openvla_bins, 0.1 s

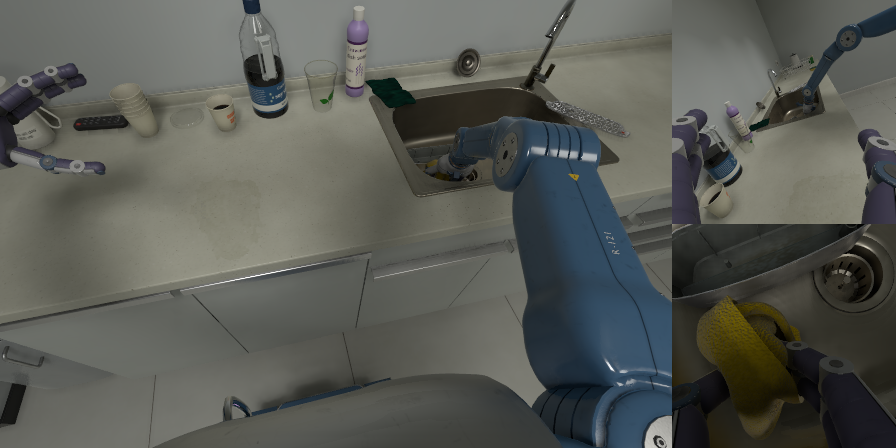R 326 -136 948, 6 21 98, 99 14 -9, 6, tips 0 -29 143, 12 -8 143, -12 -4 145. L -369 -149 454, 92 -28 28, 32 94 -12, 126, tips 0 75 145, 12 -74 147, -12 -74 147. Camera 1435, 0 -57 -82

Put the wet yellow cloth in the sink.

129 129 128 128 128 128 0 128 128 128 128 128 128 128 128 128 128 128 128 128 128 128 255 128 128 128 128 128 128 128 128 128
